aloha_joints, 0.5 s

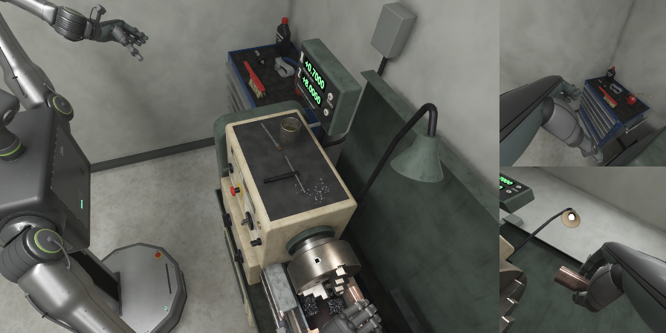R joints 31 51 60 -24 30 75, 834 -604 1233, 92 24 -32, 31 10 95, 31, tips 16 28 148, 24 77 149, 5 77 148, -15 76 145, -33 75 130. L joints 28 146 144 -88 64 -26, 431 410 1470, 65 -15 -74, -20 -98 2, 114, tips 18 13 147, 25 -124 148, 5 -124 149, -15 -125 145, -33 -123 122. Torso joints 850. Camera 494 -692 2075, 19 59 -79, 95 -31 1
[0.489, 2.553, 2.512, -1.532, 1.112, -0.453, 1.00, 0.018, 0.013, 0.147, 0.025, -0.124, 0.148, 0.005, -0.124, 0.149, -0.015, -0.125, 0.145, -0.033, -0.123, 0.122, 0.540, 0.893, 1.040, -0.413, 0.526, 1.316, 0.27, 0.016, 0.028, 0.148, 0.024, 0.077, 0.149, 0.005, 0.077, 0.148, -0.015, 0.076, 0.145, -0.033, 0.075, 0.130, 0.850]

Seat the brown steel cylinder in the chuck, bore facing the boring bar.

[0.493, 2.548, 2.514, -1.533, 1.118, -0.453, 1.00, 0.018, 0.013, 0.147, 0.025, -0.124, 0.148, 0.005, -0.124, 0.149, -0.015, -0.125, 0.145, -0.033, -0.123, 0.122, 0.494, 0.772, 0.902, -0.244, 0.573, 1.143, 0.14, 0.019, 0.067, 0.134, 0.024, 0.058, 0.142, 0.005, 0.070, 0.146, -0.015, 0.071, 0.143, -0.033, 0.075, 0.129, 0.851]
